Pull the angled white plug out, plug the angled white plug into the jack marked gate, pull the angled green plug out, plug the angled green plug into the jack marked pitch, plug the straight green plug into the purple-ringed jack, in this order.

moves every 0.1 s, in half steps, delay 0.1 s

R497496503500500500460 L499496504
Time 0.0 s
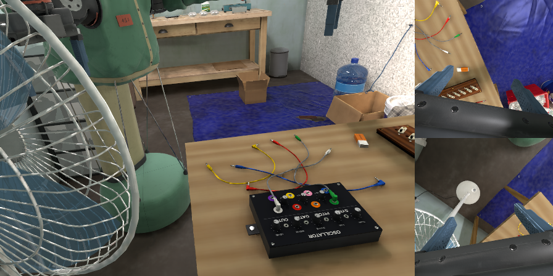C530 R426535374500600500547500588110e305446394 L586531444500600500547500588110e565490569

R511500499498504499460
R531508492498508499460
R551516486497512497460 L499498502
R565520482495516496460
R569520480494518498460e560582430 L499498502
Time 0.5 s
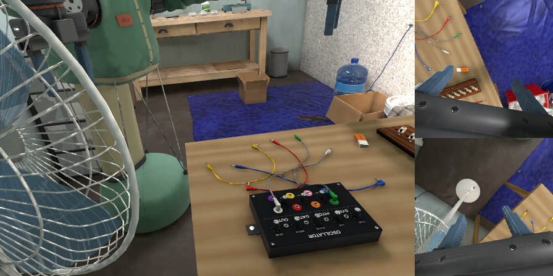C530 R435538371501600499553501585058e310450388 L586531445500600500547500588110e565490569

R557516486497516497468e549602434
R544512488497512497500e537604445
R536508492495510496500e535590456
R533508492497510497500e538566464
R533508492497510497500e545520475
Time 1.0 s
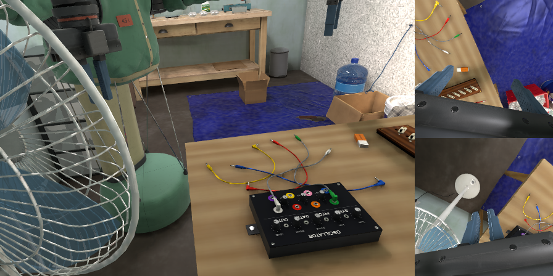C530 R449543367503600495564502577016e320471375 L585531445500600500547500588110e565490569

R539512488497512497500e556468484
R549512486497514497500e572430490
R551514486495514496500
R554516486495514496500
R567518481495516496500 L497496500
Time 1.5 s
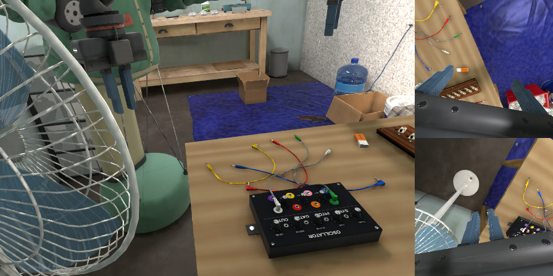C530 R461547363504600492573503569016e333466371 L586531445500600500547500588110e565490569

R580522477495520496500
R592526473494524495500 L499498502
R598530471492526493500
R604530471492526493500 L499496504
R603528472492526493500
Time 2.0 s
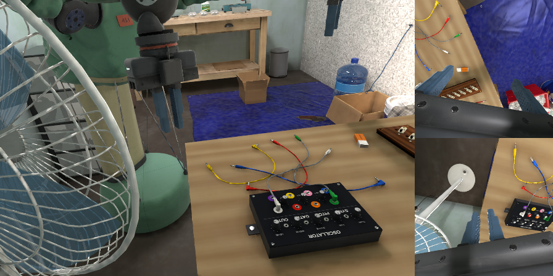C530 R484555355504599486585503552016e362450370 L586531444500600500547500588110e565490569

R603528469491528495500
R604530468491528495500
R600530470492526493500
R596528471492524493500
R589528473492522493500
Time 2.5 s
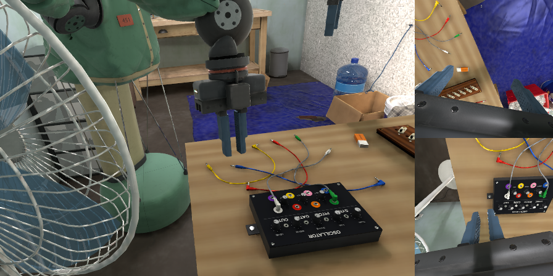C530 R511564346504598479596503529016e396447372 L586531444500600500547500588110e565490569

R582530478494522495500
R567534481494518495500
R549538486495512496500
R531540492497508497500
R513536498
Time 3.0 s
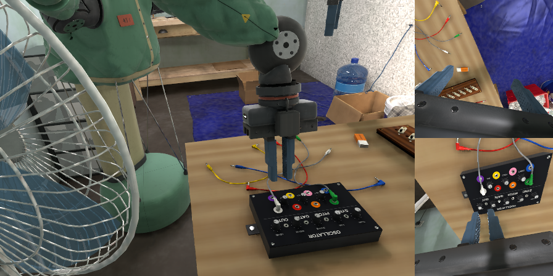C530 R529575340503597475599501513016e419453375 L586531444500600500547500588110e565490569

R502524501
R497508503
hold
hold
R499496502
hold
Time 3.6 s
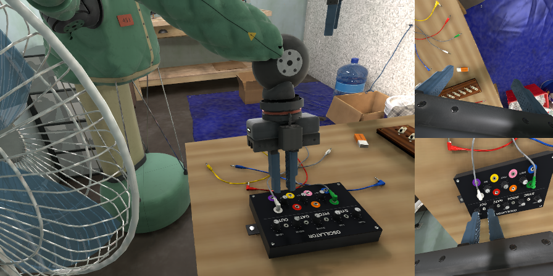C530 R530580340503597475599500512016e423456376 L586531445500600500547500588110e565490570

hold
R497492503
hold
hold
hold
R481494510
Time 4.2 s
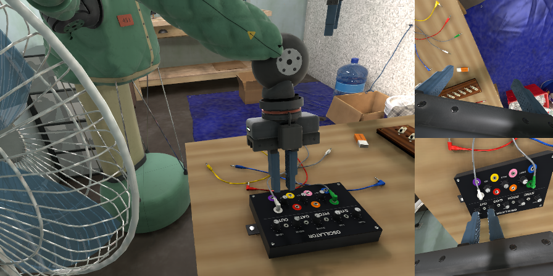C530 R530580340503597475599500512016e423456376 L586531444500600500547500588110e565490569

R460492519
R437488528
R421484537
R410484541
R403484543
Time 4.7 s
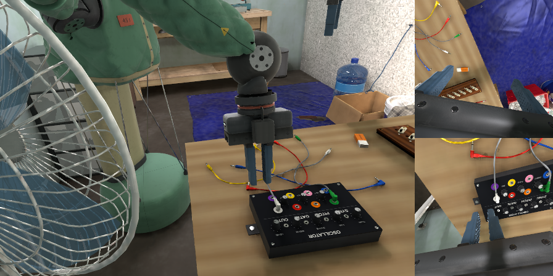C530 R518578345503597474599500512016e412450374 L586531444500600500547500588110e565489569

R400486543
R403486543
R403486543
R403486543
R400486543
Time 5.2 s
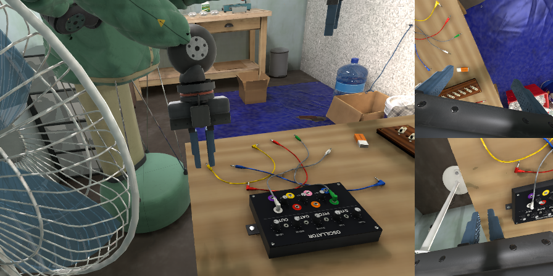C530 R492575357504597474599500513016e389444373 L586531444500600500547500588110e565490569

R403484543
R401484545
R401486545e422502505
R400486543e420502508
R401484542e417504511
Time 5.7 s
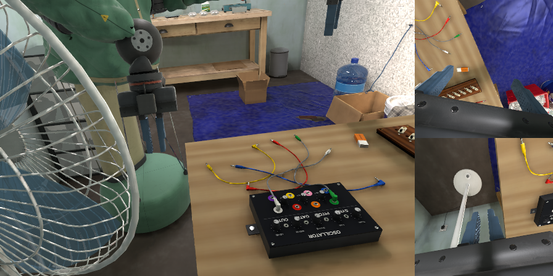C530 R467572368504597474599499513016e363443373 L585531444500600500547500588110e565490569

R407486538e426502513
R415488538e436498516
R436488529e459494515
R456490518
R477494509
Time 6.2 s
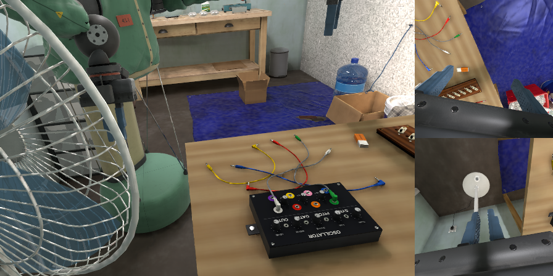C530 R444570378504597474599499513016e340442379 L585531445500600500547500588110e565490569

L500498503
hold
hold
hold
L497496503
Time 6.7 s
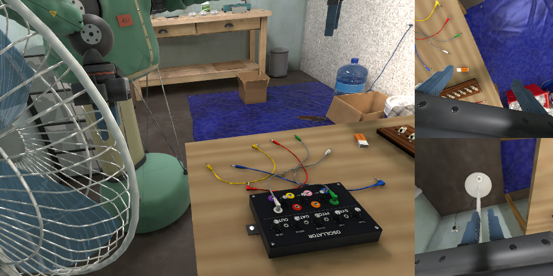C530 R441570379503597475599500512016e338441380 L586531444500600500547500588110e565490569

R497494500
R494494495e498520490
R493494489498502499500e489530488
R492494488498504499500e485536487
R490494487498504499500e482540487
R492494485498504499500e478546486
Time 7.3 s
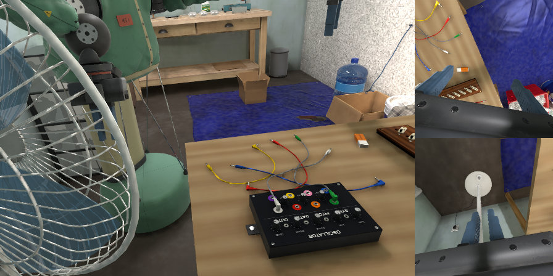C530 R440569377503597474599500511016e334444380 L586531444500600500547500588110e565490569

R492494482497504500500e475556484
R490496484497504500500e470564482
R490498484498504499500e470570482
R493498484498504499500e469578481 L499496504
R496500483498504499500e472586481
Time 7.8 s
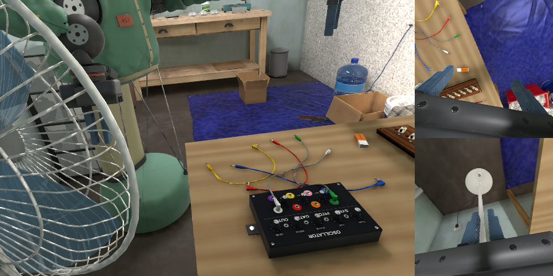C530 R438569372503596473600499507016e325456378 L586531444500600500547500588110e565490569

R499500486498504499500e477594480
R503502490e483596480
R507504492500502500500e487606478
R510506495e491612479
R515504497e500614479
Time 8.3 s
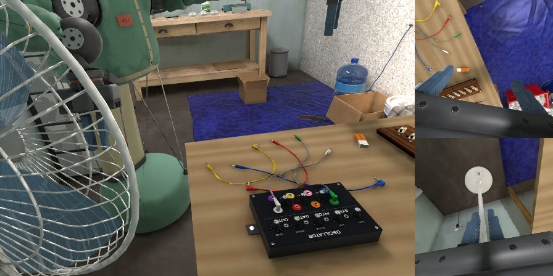C530 R439570368503596473600498504016e318474375 L586531445500600500547500588110e565490569

R520504498500500500500e504612480
R523502501502498501500e514608480
R528502508e523604483
R529500509500496500500
R530500508500496500500
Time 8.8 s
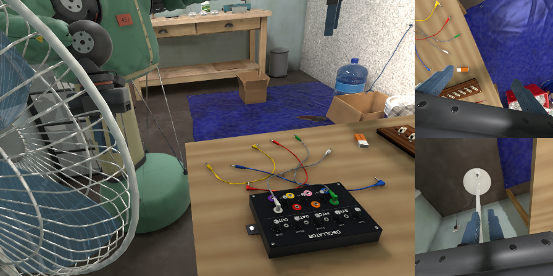C530 R445572367503597474600498505016e319497371 L586531445500600500547500588110e565490569

R532496509500496500500e536588486
R531496510502496501500e540578487
R534492513499496502500e546574487
R531494513499496502500e542564488
R525494511499496502500e539552491
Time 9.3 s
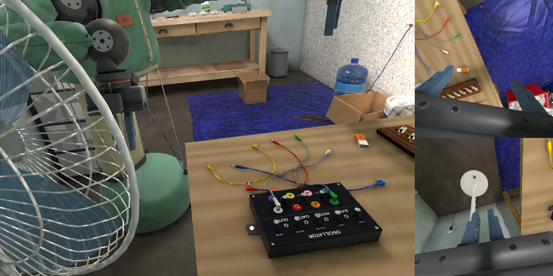C530 R453572369503597475600499509016e326514368 L585531444500600500547500588110e565490569

R523492510500496500500e538544493
R519492508500496500500e534538495
R515494507e528532495
R508494507
hold
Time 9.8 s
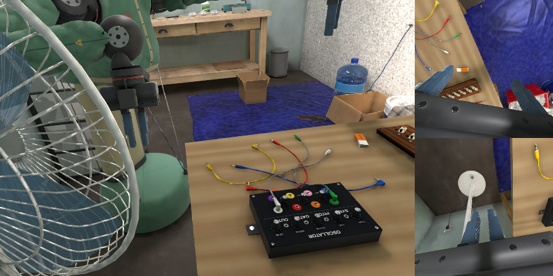C530 R460571371503597475599500512016e333521367 L586531445500600500547500588110e565490569

R500496503
hold
hold
hold
R518494494
R540494484
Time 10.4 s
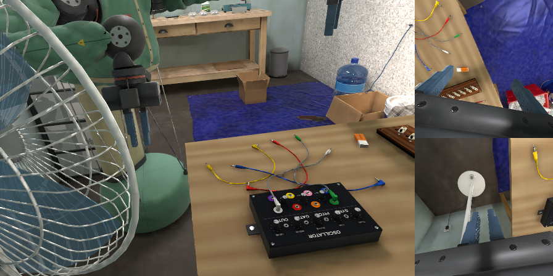C530 R460571371503597475599500512016e333522367 L586531445500600500547500588110e565490569

R565496474
R584496464
R595494460
R600492460
R598492460
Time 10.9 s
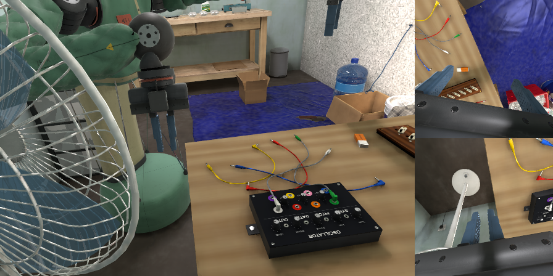C530 R478570363503597475599500512016e353539365 L586531444500600500547500588110e565490569

R598492460e615538504
R600492460e614528505 L497496503
R599492458
R596494459
R591496462
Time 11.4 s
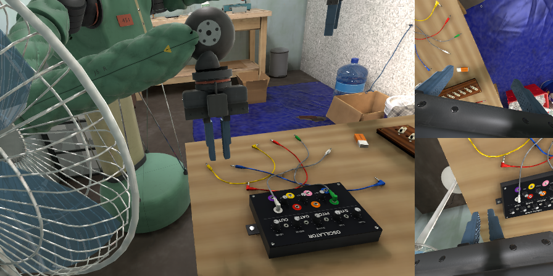C530 R505570351503597475599500512016e381548366 L586531444500600500547500588110e565490569

R585500465
R575506467
R559516474 L499496504
R541528483
R521534491
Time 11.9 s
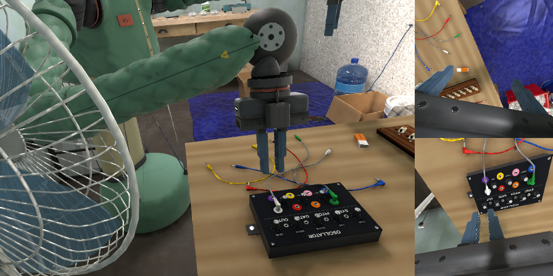C530 R526572342503597475599500512016e403550369 L586531444500600500547500588110e565490569

R504532498498498499500
R497518500e507506504
hold
hold
hold
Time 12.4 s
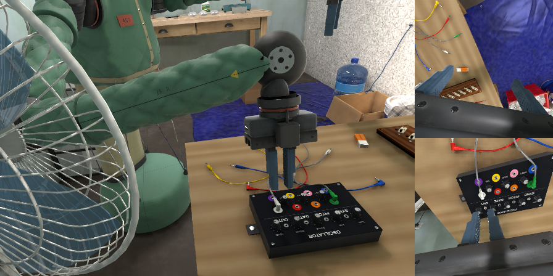C530 R529579340503597475599500513016e404551370 L586531445500600500547500588110e565490570

R500510503
R500524503
R500536503
R500536500
R499530502
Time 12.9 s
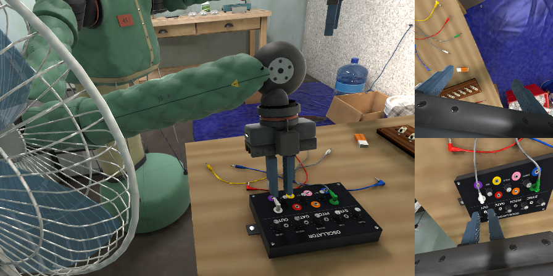C530 R529584340504597475599500513016e404554371 L586531444500600500547500588110e565490569

R499524502
R500518503
R500514503
hold
hold
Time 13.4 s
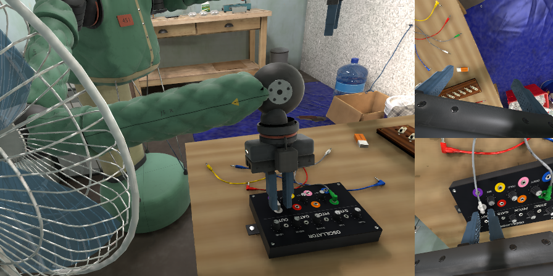C530 R530591340503597475599500513016e403556372 L586531445500600500547500588110e565490569

R497496503
hold
R499496502
hold
hold
R500494503
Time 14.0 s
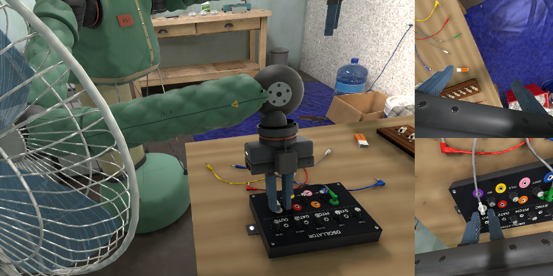C530 R529592340504597475599500513016e403557372 L586531445500600500547500588110e565490569

hold
hold
hold
R500496503499500502484
hold
hold
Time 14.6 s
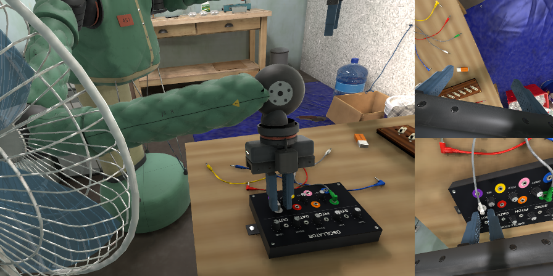C530 R530591340503597474599500513013e403556372 L586531445500600500547500588110e565490569

hold
hold
R502496501
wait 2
R502488501500502497500
R502478501
R502466501498500496500
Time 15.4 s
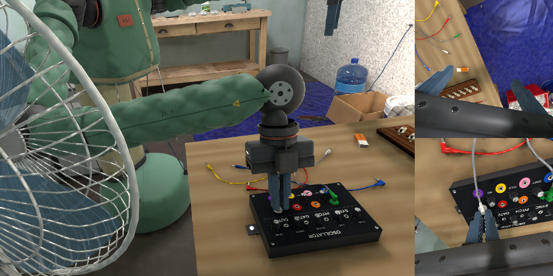C530 R529591340503597475599501512007e404556372 L586531444500600500547500588110e565490569

R504454501498500496500
R511448496
R519460487e540484503
R532480475e552486507
R541492467
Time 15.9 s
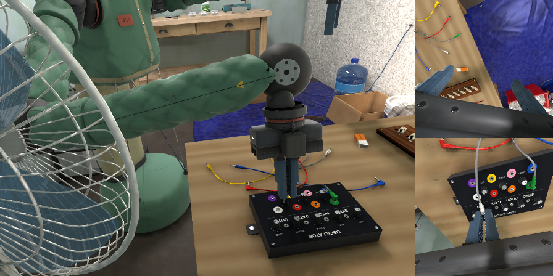C530 R533582338504597474599499512007e406553371 L586531445500600500547500588110e565490570

R539504470
R528508477
R513514490
R504514498
R500508503 L497496503
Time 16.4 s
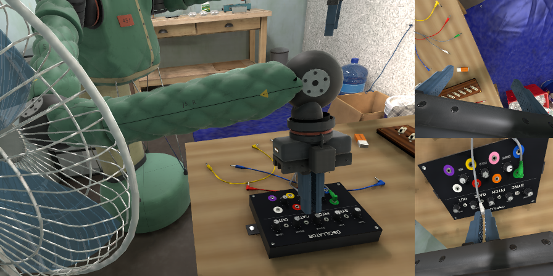C530 R540586331504597475599499512007e415552373 L586531444500600500547500588110e565490569

hold
hold
hold
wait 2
R496496502
hold
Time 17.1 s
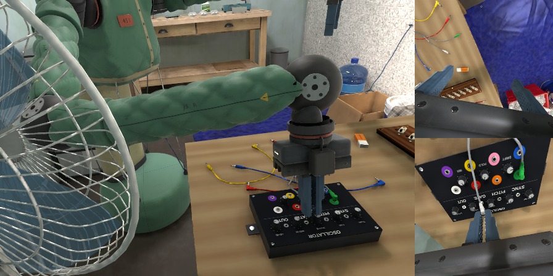C530 R540587332504597474599499512007e415552373 L586531444500600500547500588110e565490569

hold
hold
R500502503
R500508503499500502500
R497510503
R497508503
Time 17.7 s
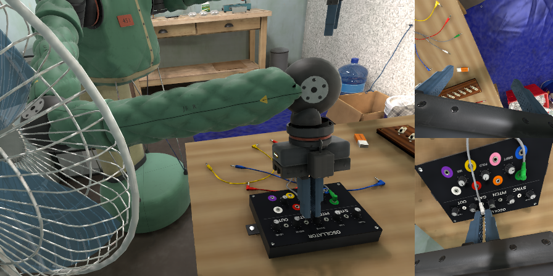C530 R540588331504597474599499512007e415553373 L586531444500600500547500588110e565490569

R497510503
R497512503
hold
hold
R500498503
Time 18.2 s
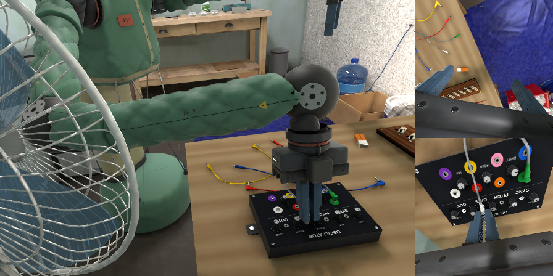C530 R540590331504596474599499512007e415554374 L586531444500600500547500588110e565490569

R500494503
hold
L499496504
R497492503
hold
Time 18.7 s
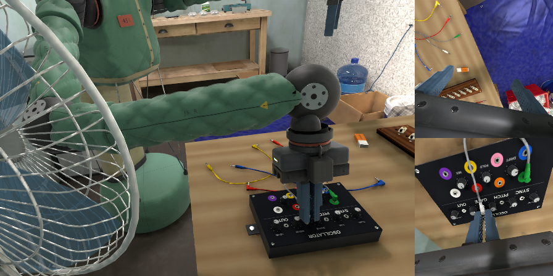C530 R540590331503597474599500512007e415554374 L586531444500600500547500588110e565490569

R499494504500500500510
R499494504502500501507
hold
R499494502500500500500
hold
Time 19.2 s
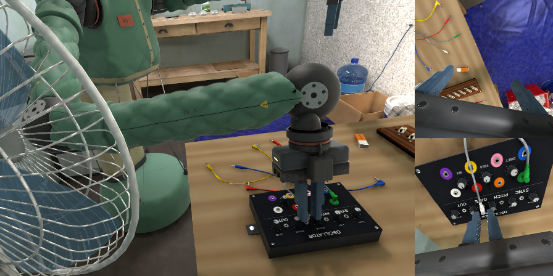C530 R540590332503597474599500512014e415554374 L586531444500600500547500588110e565490570

R499488502
R500480500
R500482500
hold
hold
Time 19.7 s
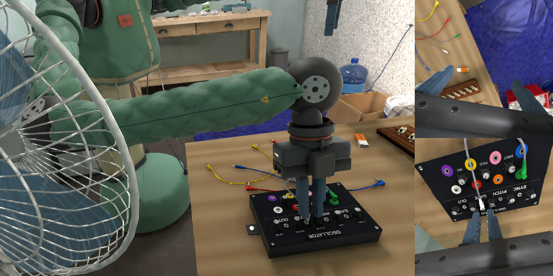C530 R540587331503597474599500512014e416553373 L586531445500600500547500588110e565490569

R499496502500500500486
hold
hold
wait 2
R497502503
R497508503
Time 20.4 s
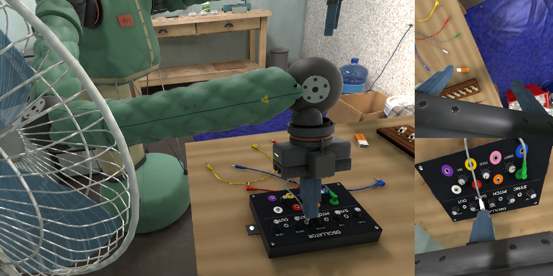C530 R540587331503597474599500512000e416553373 L586531444500600500547500588110e565490569

R499508502
R500506503
R500508503
R499510502
R499512502
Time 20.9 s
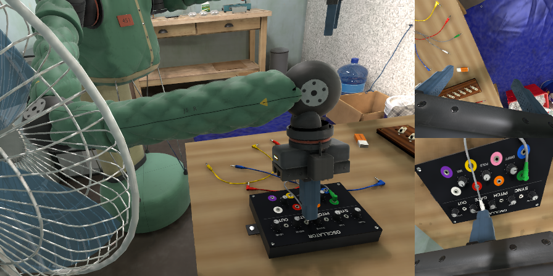C530 R540589331503597474599500512000e416554374 L585531445500600500547500588110e565490569

R499514502
R500516503
R500516503
R500514503
R499516502
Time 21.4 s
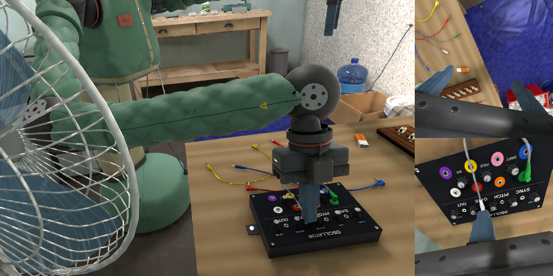C530 R540590331503597474599500512000e416554374 L585531445500600500547500588110e565490569

hold
R499514502
R500502503e512498505
R500490503
R500478503
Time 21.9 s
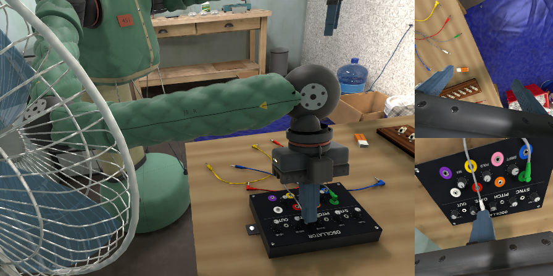C530 R540590331503597474599500512000e416554374 L586531445500600500547500588110e565490569

R499470504
R497474503
hold
hold
hold
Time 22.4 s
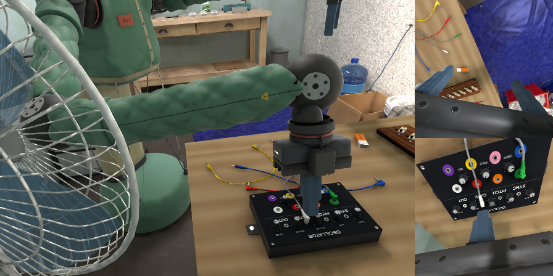C530 R540586331503597474599500512000e415552373 L585531445500600500547500588110e565490570

hold
hold
R502476507500500500516
R511462512
R538468533
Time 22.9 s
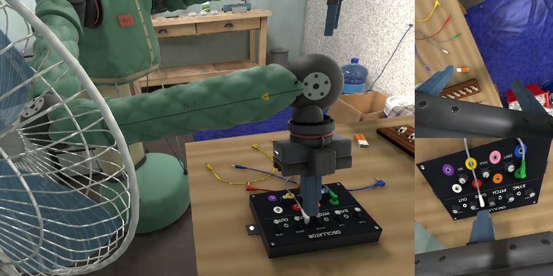C530 R540585331503597474599500512000e416552373 L586531444500600500547500588110e565490570

R564484552
R573496560
R566500552e574498534 L500498503
R540510534
R515516516
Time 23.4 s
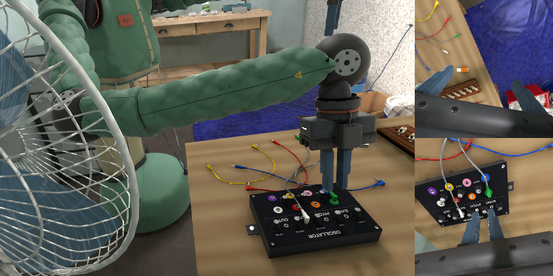C530 R555582342503597475599500512016e430551378 L586531444500600500547500588110e565490569

R502512504 L496496502
hold
hold
R499496504
hold
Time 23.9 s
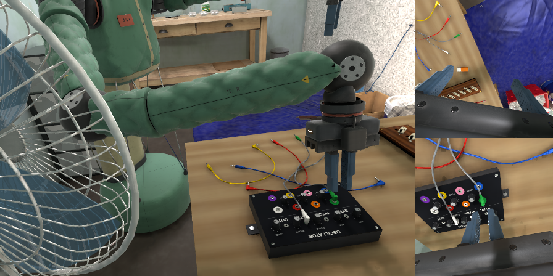C530 R557585344503597474599500512016e432552379 L586531444500600500547500588110e565490569

R500496503 L497496503
R499504502
R497518503
R497526503
R500526503
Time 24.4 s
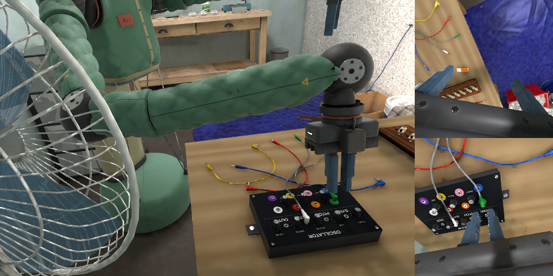C530 R557587344503597474599500512016e432552380 L585531445500600500547500588110e565490569

R500514503
R500504503
hold
hold
R497496503498500499484
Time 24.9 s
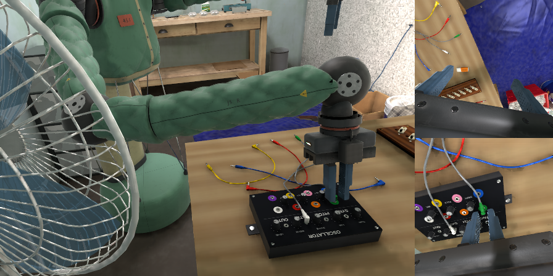C530 R557591344503597474599500512016e432554381 L585531445500600500547500588110e565490569

hold
R499496502500500500500
R500494503
hold
hold
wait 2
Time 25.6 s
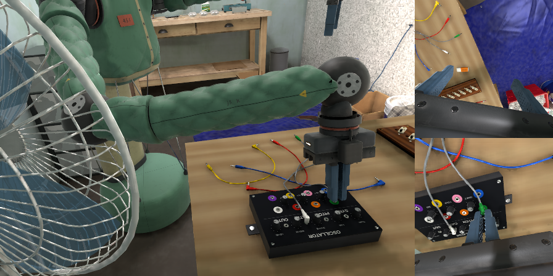C530 R557591344503597474599500512006e431554381 L586531445500600500547500588110e565490569

hold
R500494503
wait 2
R500484503
R500476503
R500464503
R499458502
R492460493
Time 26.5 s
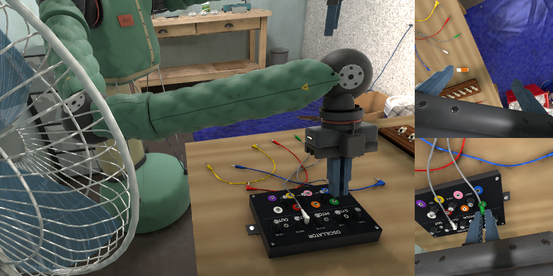C530 R558587344503597474599500512006e432553380 L586531445500600500547500588110e565490570

R482468482
R473478467e494486492
R468492457
R469502460 L499496502
R475510471
